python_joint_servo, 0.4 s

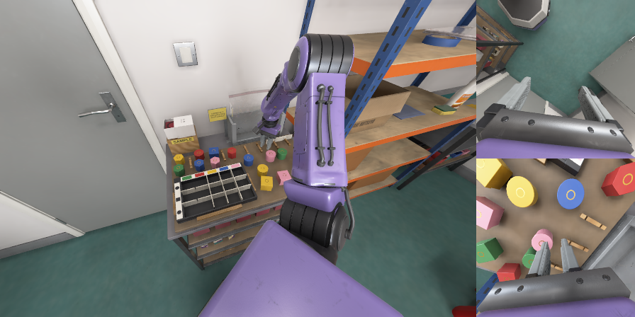R joints 154 30 -42 96 11 -53 51, 368 -599 860, 0 0 -100, 100 8 0, 24. L joints 165 -14 -38 98 49 -94 -12, 429 402 1100, 0 0 -100, 0 100 0, 94. Torso joints 663. Base. Head -50 47. Camera 101 -62 1379, 44 -53 -73, -77 -64 0
right.servo_j([2.682, 0.523, -0.733, 1.677, 0.196, -0.918, 0.890])
right.gripper.move(0.024)
left.servo_j([2.877, -0.239, -0.668, 1.717, 0.847, -1.638, -0.208])
left.gripper.move(0.094)
torso.move(0.663)
base.move(0.000, 0.000, 0.000)
head.move(-0.881, 0.812)

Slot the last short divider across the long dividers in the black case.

right.servo_j([2.486, 0.709, -0.755, 1.235, 0.364, -1.152, 1.154])
